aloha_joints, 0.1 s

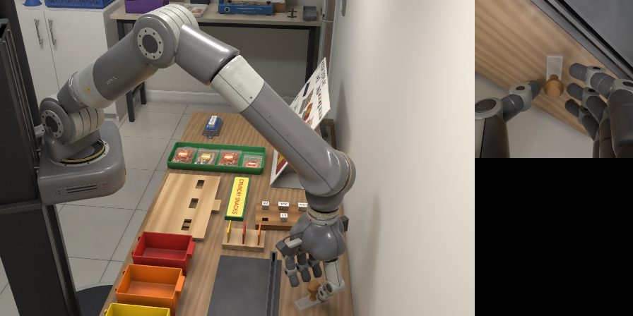R joints 46 46 2 81 -19 62 -163, 515 -457 845, 0 0 -100, -20 98 0, 38, tips 0 -31 176, 30 29 178, 0 29 178, -30 29 178. Torso joints 702. Camera 151 -1138 1603, 24 83 -51, 96 -27 0
[0.811, 0.808, 0.035, 1.407, -0.323, 1.084, -2.838, 0.25, 0.000, -0.031, 0.176, 0.030, 0.029, 0.178, 0.000, 0.029, 0.178, -0.030, 0.029, 0.178, 0.702]

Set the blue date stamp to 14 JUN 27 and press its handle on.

[0.811, 0.809, 0.035, 1.407, -0.323, 1.083, -2.837, 0.15, 0.000, -0.027, 0.176, 0.030, 0.022, 0.178, 0.000, 0.019, 0.178, -0.030, 0.022, 0.178, 0.702]
